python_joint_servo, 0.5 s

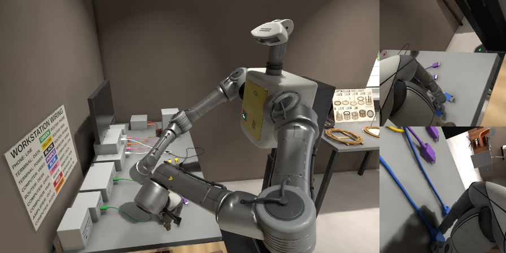R joints 55 10 -67 67 103 -75 -134, 513 133 15, 4 55 -84, -100 7 0, 4, tips 16 37 134, 17 66 135, 7 47 75, -11 44 66. L joints 46 69 -59 113 111 -68 -85, 486 270 142, 8 -5 -100, 57 82 0, 19, tips 15 -26 134, 16 -75 135, 7 -47 80, -11 -43 71. Torso joints 788. Base. Camera 506 828 776, -12 -90 -42, -99 13 1
right.servo_j([0.965, 0.181, -1.162, 1.163, 1.805, -1.310, -2.347])
right.gripper.move(0.004)
right.move_thumb(0.016, 0.037, 0.134)
right.move_index(0.017, 0.066, 0.135)
right.move_middle(0.007, 0.047, 0.075)
right.move_ring(-0.011, 0.044, 0.066)
left.servo_j([0.803, 1.212, -1.027, 1.975, 1.943, -1.185, -1.477])
left.gripper.move(0.019)
left.move_thumb(0.015, -0.026, 0.134)
left.move_index(0.016, -0.075, 0.135)
left.move_middle(0.007, -0.047, 0.080)
left.move_ring(-0.011, -0.043, 0.071)
torso.move(0.788)
base.move(0.000, 0.000, 0.000)

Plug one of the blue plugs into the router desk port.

right.servo_j([0.971, 0.198, -1.156, 1.203, 1.806, -1.313, -2.318])
right.gripper.move(0.000)
right.move_thumb(0.018, 0.060, 0.125)
right.move_index(0.021, 0.042, 0.126)
right.move_middle(0.007, 0.047, 0.069)
right.move_ring(-0.011, 0.045, 0.061)
left.servo_j([0.803, 1.212, -1.027, 1.976, 1.943, -1.184, -1.476])
left.move_middle(0.006, -0.047, 0.079)
